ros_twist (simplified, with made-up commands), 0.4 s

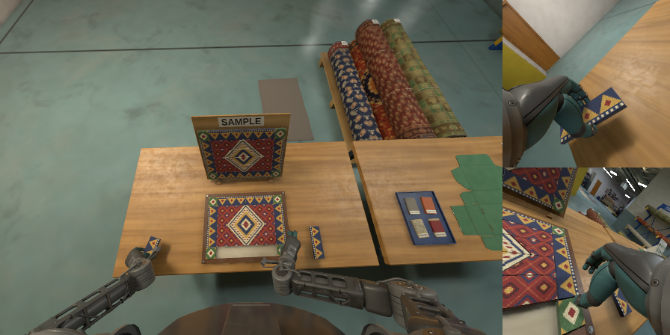R 179 -170 861, 11 -8 -99, 83 -54 13, 56, tips 15 11 124, 24 82 125, 6 82 125, -10 40 66. L 125 484 862, 0 3 -100, -28 -96 -3, 45, tips 15 -16 124, 24 -76 125, 6 -76 125, -10 -41 57. Base. Head 0 69. Camera 216 0 1737, 36 0 -93, 0 -100 0

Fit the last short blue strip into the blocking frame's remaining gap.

right_twist: {linear: {x: -0.007, y: -0.134, z: -0.001}, angular: {x: 0.08, y: 0.07, z: -0.80}}
right_gripper: {position: 0.056}
right_thumb: {thumb_x: 0.000, thumb_y: 0.000, thumb_z: 0.000}
right_index: {index_x: 0.000, index_y: 0.000, index_z: 0.000}
right_middle: {middle_x: 0.000, middle_y: 0.000, middle_z: 0.000}
right_ring: {ring_x: 0.000, ring_y: 0.000, ring_z: 0.000}
left_twist: {linear: {x: 0.000, y: -0.275, z: 0.000}, angular: {x: 0.05, y: -0.03, z: -0.89}}
left_gripper: {position: 0.030}
left_thumb: {thumb_x: 0.000, thumb_y: 0.000, thumb_z: 0.000}
left_index: {index_x: 0.000, index_y: 0.000, index_z: 0.000}
left_middle: {middle_x: 0.000, middle_y: 0.000, middle_z: 0.000}
left_ring: {ring_x: 0.000, ring_y: 0.000, ring_z: 0.000}
cmd_vel: {linear: {x: 0.000, y: 0.000}, angular: {z: 0.000}}
head: {pan: 0.00, tilt: 0.00}
